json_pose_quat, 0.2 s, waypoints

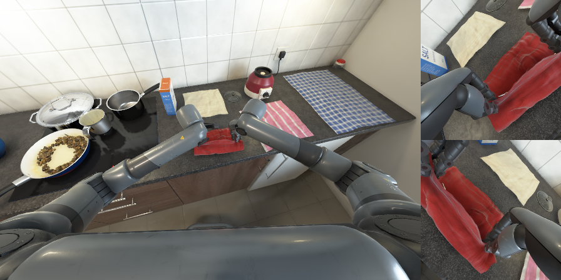R 528 -141 942, -28 -11 -95, 88 36 -30, 0, tips 15 40 124, 24 50 125, 6 52 126, -13 47 121. L 503 40 956, -29 -1 -96, -96 -2 29, 0, tips 16 -38 125, 24 -51 125, 6 -50 125, -13 -48 121. Base. Head -2 55. Camera 122 -3 1520, 57 -2 -82, -3 -100 0
{"right": {"position": [0.528, -0.141, 0.942], "rotation": [0.086, -0.554, -0.819, 0.126], "gripper": 0.000, "thumb": [0.015, 0.040, 0.124], "index": [0.024, 0.050, 0.125], "middle": [0.006, 0.052, 0.126], "ring": [-0.013, 0.047, 0.121]}, "left": {"position": [0.503, 0.040, 0.956], "rotation": [0.107, 0.708, -0.690, -0.101], "gripper": 0.000, "thumb": [0.016, -0.038, 0.125], "index": [0.024, -0.051, 0.125], "middle": [0.006, -0.050, 0.125], "ring": [-0.013, -0.048, 0.121]}, "base": [0.000, 0.000, 0.000], "head": [-0.033, 0.961]}

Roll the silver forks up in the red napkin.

{"right": {"position": [0.535, -0.139, 0.932], "rotation": [0.116, -0.548, -0.810, 0.176], "thumb": [0.018, 0.059, 0.117], "index": [0.023, 0.039, 0.120], "middle": [0.006, 0.045, 0.123]}, "left": {"position": [0.512, 0.042, 0.946], "rotation": [0.151, 0.700, -0.683, -0.143], "thumb": [0.018, -0.049, 0.122], "index": [0.023, -0.044, 0.123], "middle": [0.006, -0.048, 0.124]}}
